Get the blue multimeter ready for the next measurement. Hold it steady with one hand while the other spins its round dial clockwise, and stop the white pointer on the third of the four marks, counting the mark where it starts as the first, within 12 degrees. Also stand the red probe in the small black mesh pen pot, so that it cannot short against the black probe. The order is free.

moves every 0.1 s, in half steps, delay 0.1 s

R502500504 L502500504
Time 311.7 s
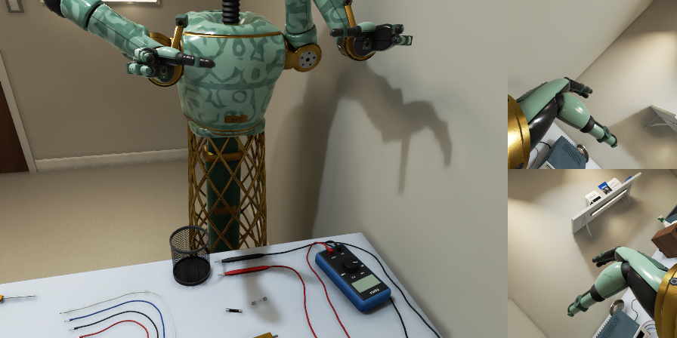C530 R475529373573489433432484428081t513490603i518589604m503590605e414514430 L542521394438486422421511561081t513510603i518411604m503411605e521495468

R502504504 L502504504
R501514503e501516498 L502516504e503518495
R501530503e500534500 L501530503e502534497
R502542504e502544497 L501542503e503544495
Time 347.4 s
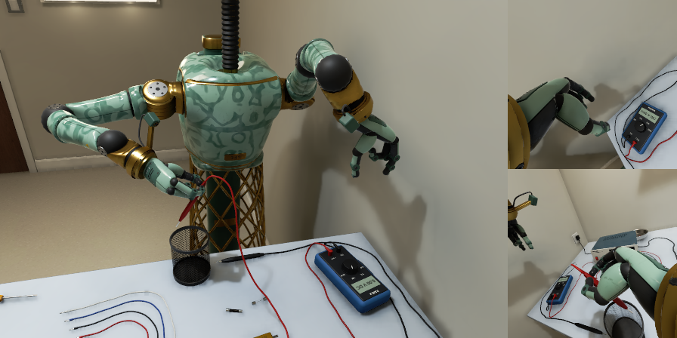C530 R478593394588542522524500403000t515530590i517546592m505538553e391579442 L555579391500600500402500480031t513491604i513431605m506463562e531542443

hold
hold
hold
hold
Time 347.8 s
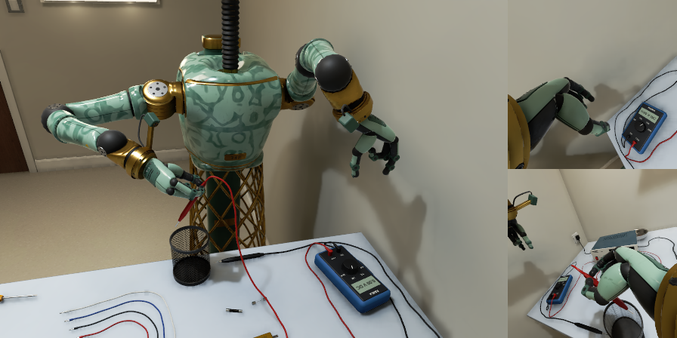C530 R478593394588542522524500403000t515529591i515546592m505538553e391579442 L555579391500600500402500480031t513491604i513431605m506463562e531542443

hold
hold
R502504504501500494500
R503512502501500487500
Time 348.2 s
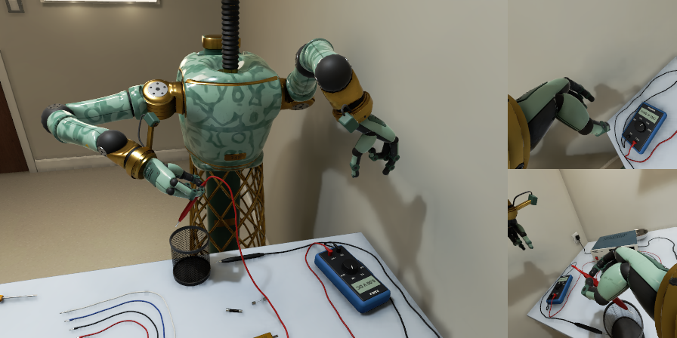C530 R478593394588542522524500403000t515529591i515546592m505538553e391580442 L555579391500600500402500480031t513491604i513431605m506463562e531542443

R503520499501500482500
R503528499502500480500
R501538498503500483500t501505498
R498548499501500487500t501504498
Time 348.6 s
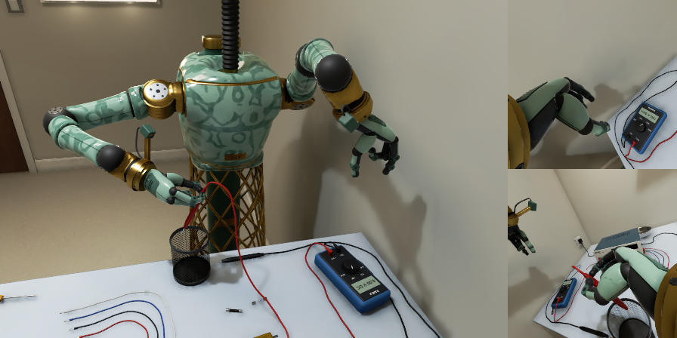C530 R478598393593529523524499403000t515529591i515546592m505538553e391584442 L555579391500600500402500480031t513491604i513431605m506463562e531542443

R496556502500500491500t501505497i501494496e509546505
R494562503t501507497i501493495e509538505
R491560504i502492495e509532505
R491554504t501509496i502492494
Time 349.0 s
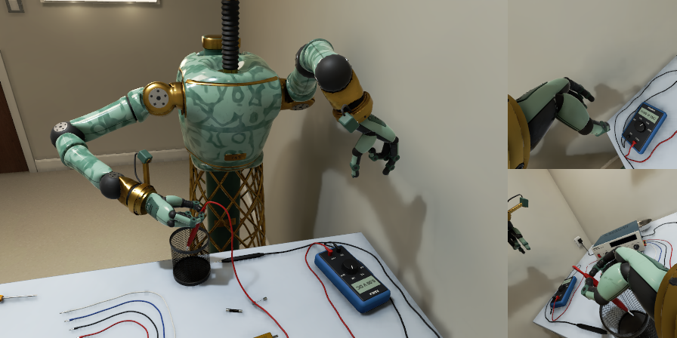C530 R477611393595523523524498403000t515529591i516546592m505538553e393593444 L555579391500600500402500480031t513491604i513431605m506463562e531542443

R493542505t501510495i502491494
R495530504i501490493
R498518503
R499510502
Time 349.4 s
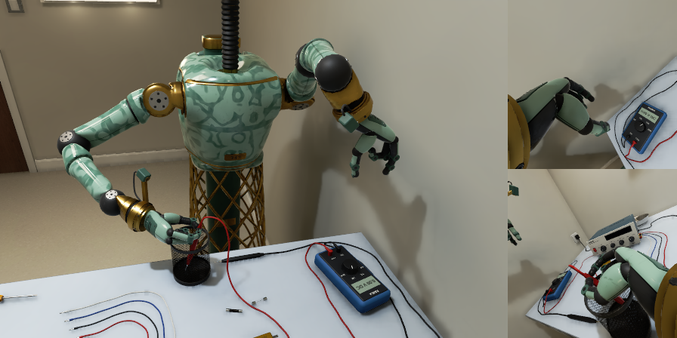C530 R476619393594523523524498403000t515529591i516546591m505538553e394598445 L555579391500600500402500480031t513491604i513431605m506463562e531542443

hold
R500500504
hold
hold
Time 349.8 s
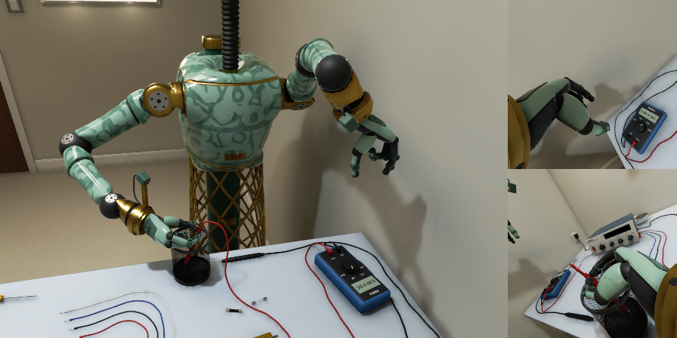C530 R475620393594524523524498403000t515529591i516546591m505538553e394598446 L555579391500600500402500480031t513491604i513431605m506463562e531542443

hold
hold
R502500504
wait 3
Rt501505498i501495497
Rt500499500i500499500
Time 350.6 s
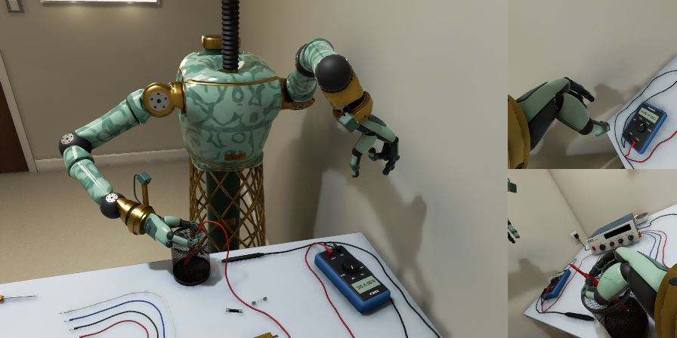C530 R476620393594524523524498403000t515529591i516546591m505538553e394598445 L555579391500600500402500480031t513491604i513431605m506463562e531542443

Rt500498500i500502500
Rt500497500i500503500
Rt500496500i500504500
Rt500493500i499509500m500499502
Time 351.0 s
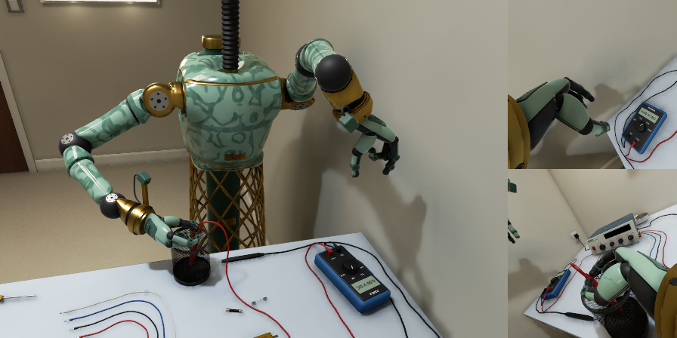C530 R476620393594524523524498403004t515527591i516548592m505538553e394598445 L555579391500600500402500480031t513491604i513431605m506463562e531542443

Rt499490501i498512500m500499506
Rm500498506
Rt499496500i499506500m500499506
Rm500500504
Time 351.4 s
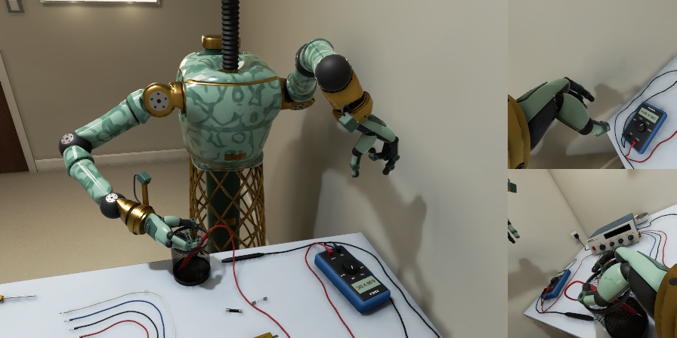C530 R476620393594524523524498403018t514518592i514560592m505536558e394598445 L555579391500600500402500480031t513491604i513431605m506463562e531542443

Rt500500499
Rm500501502
Rm500500501
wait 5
R496496502e498492495
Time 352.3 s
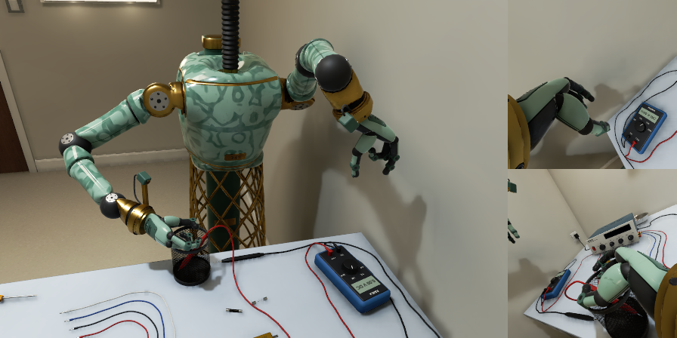C530 R476620393594524523524498403019t514518591i514561592m505536562e394598445 L555579391500600500402500480031t513491604i513431605m506463562e531542443

R490492501e496486495
R482484499e492480498
R472476496e489472499
R466468495e486462501
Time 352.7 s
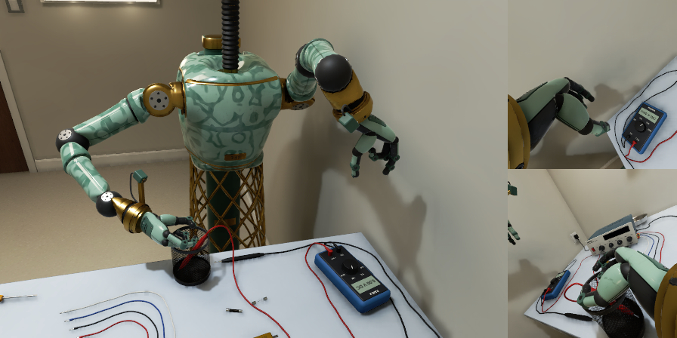C530 R472618392594524523524498403019t514518591i514561592m505536562e392593445 L555579391500600500402500480031t513491604i513431605m506463562e531542443

R460454493e485454503
R457444494e485448506
R459438495e487452511
R465442496e491464508
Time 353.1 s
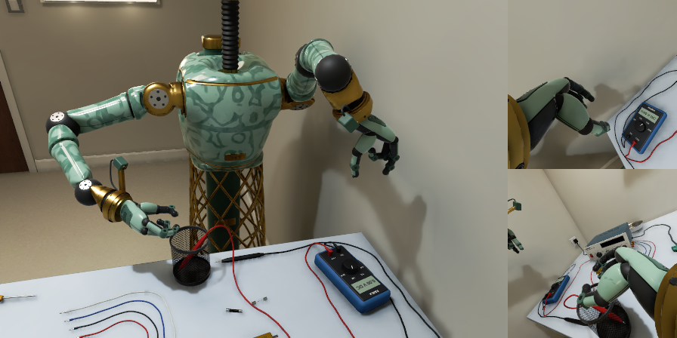C530 R463607390594524523524498403019t514518591i514561592m505536562e388581447 L555579391500600500402500480031t513491604i513431605m506463562e531541443

R474454497e493476508
R484470500
R494488503
hold
